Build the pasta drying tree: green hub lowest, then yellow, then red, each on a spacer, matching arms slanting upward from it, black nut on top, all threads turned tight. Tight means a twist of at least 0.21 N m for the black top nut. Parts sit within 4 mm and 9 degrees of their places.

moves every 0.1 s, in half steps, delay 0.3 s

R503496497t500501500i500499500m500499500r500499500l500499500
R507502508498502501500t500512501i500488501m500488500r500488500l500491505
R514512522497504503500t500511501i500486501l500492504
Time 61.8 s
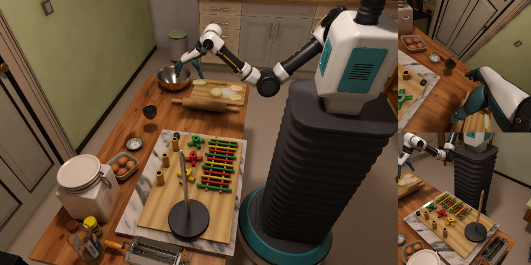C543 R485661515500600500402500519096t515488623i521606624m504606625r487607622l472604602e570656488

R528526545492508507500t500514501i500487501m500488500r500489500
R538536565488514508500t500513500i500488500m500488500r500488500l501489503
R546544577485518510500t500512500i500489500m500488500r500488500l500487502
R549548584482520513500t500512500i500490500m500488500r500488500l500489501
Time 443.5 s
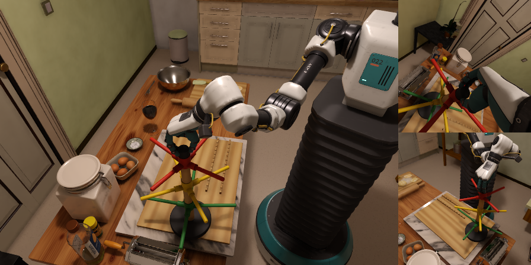C543 R487636374499600500403499525019t506529623i527561624m510565626r490540560l479539554e563631411

Rt509520495i497491497m497488495l500500499
R504500499497500500500t499500500i499500500m501500500r500499501l500499501
Rt500498500i500502500m502503500
R504498499t501496500i500504500m502504500
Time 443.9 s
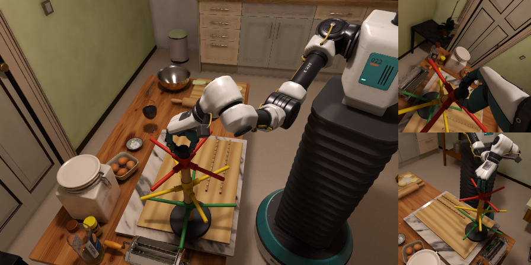C543 R487636374500600500404500527020t508528623i526562625m510564626r490541557l479541552e563631411

R504490499t503491500i500510500m501510499r500500502l500500502
R504474499t506478501i499523500m498521499r500500503l500500503
R501460502t505482501i498520500m497521499r500499503l500500503
R500450506m496512500r500500502l500500503
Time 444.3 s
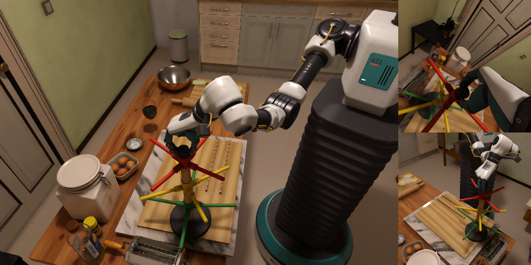C543 R487636374500600499404500527027t508525623i526566625m511569626r490540559l478540553e563631411

R496450514502500499500t502497500m497502500r500500502l500500503
R491452521t502500500i499501500r500500502
R484462527r500500502l501500502
R478474535r500500502
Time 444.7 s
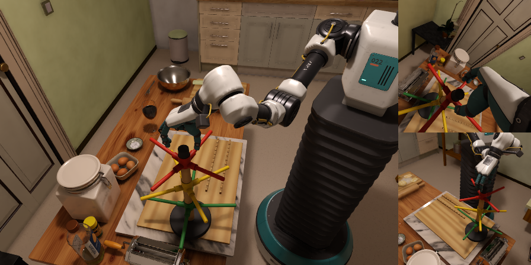C543 R487628374500600499404500527067t513506624i524587625m508589625r491539562l478539557e562627410

R474482541
R474482544501500502500r500501501
R477484538r499501501
R484486530
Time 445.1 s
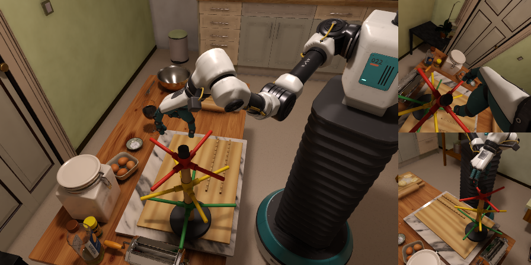C543 R482622381501600499404501527066t515506624i524588625m507588625r491539565l479539559e558622411

R490488522r500500501
R498492510500500500500
R503496503
hold
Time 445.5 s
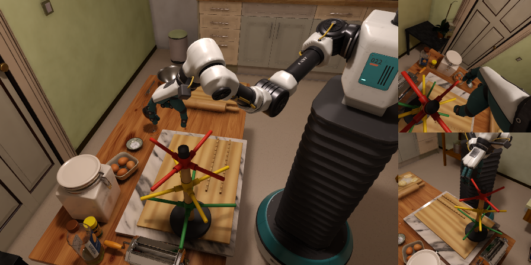C543 R477620388500600500404500527066t515506624i524588625m507588625r490540566l479539560e554622415

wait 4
R503498500
hold
hold
R504496502
hold
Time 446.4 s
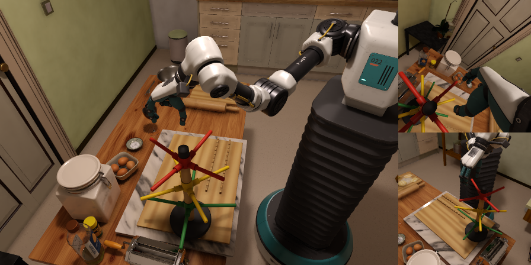C543 R477620389500600500404500527066t515506624i524588625m507588625r490540566l479539560e553621416

R506496500500498500500t500506500i500493500m499494500
R511500491500490500500t500512500i500487500m499488500
R519504479500478500500t500512500m500488500
R525506471500464500500t500509499i500496500m500496499r500500499l500500499
R526506469500454500500t500502500i500498500m500497500r499500500l500499500
R526504469500446500500t500506499i500496499m500496499
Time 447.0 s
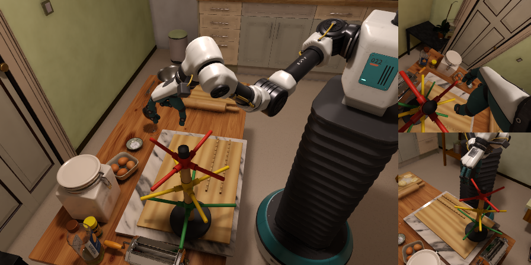C543 R478620388500600500403500524055t515511624i524581625m506582625r490540566l479539560e553622416

R525502468500442500500t501518496i499489498m500489497r500501498l500500498
R522504470500442500500t500504500i500498500m500498500r500501500l501500500
R522506473500442500500t500494501i500503501m500503501r500500501l500500501
R520510477500446500500
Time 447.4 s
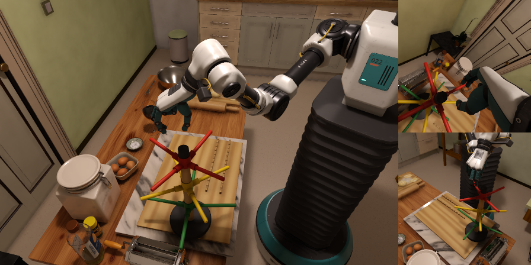C543 R482622382501600500400501493040t515520624i524574625m506575625r490540566l479539559e555627417

R518512481498452501500
R514516488497462500500
R508516493499474498500
R504508499500488500500
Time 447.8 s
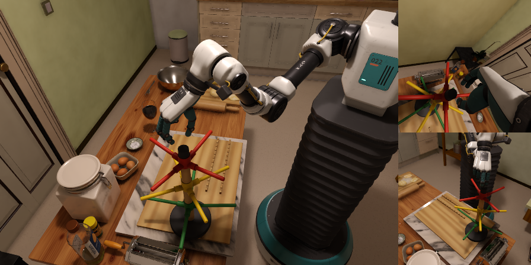C543 R486624376500600501411501454037t515521624i523573625m506574625r490540566l478539560e555630419

R504504499500496500500
hold
hold
hold
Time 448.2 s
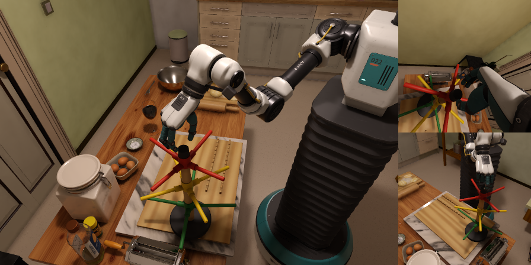C543 R487628374500600501422500437040t515519624i523574625m506574625r490540566l478539560e554633422

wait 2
R504506502t500503500i500499500
R504516502t500509499i500496500m500497500r500500498l501501498
R504522502t500503500i500499500m500499500r500500499l501500500
R501520502t500509498i500495499m500495499r500500498l501500498
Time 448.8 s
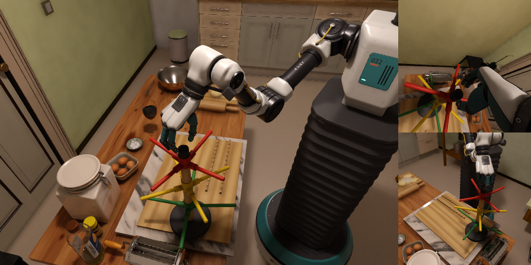C543 R487628374500600500423500437040t515519624i523574625m506574625r490540566l478539560e554633422

R503520503498500501500t500496500i500501500m500500501r500500501l500500501
R504516502t500496501
R503512500t500495501
Rt500498501
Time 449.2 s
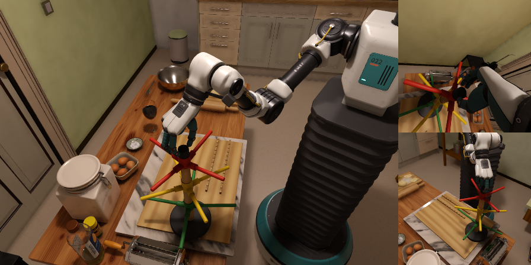C543 R487633374500600500423500437030t515525623i523570625m506571624r490540565l479539559e554636424

hold
hold
hold
hold
R503496500500504500500t500506500i500496501m500494500
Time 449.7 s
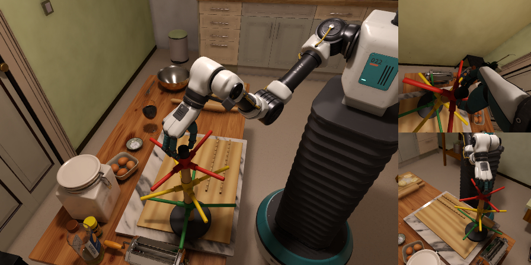C543 R487636374500600500423500437036t515521625i523572625m506572626r490540566l478539560e555638425

R503496500500506500500i500496501
R503496500500508500500t500506500i500495500m500494500
R504496499500508500500t500501499i500492499m500494499
R504496499500510500500i500493499m500494499
R503496500500514500500t500503499i500499499m500499499
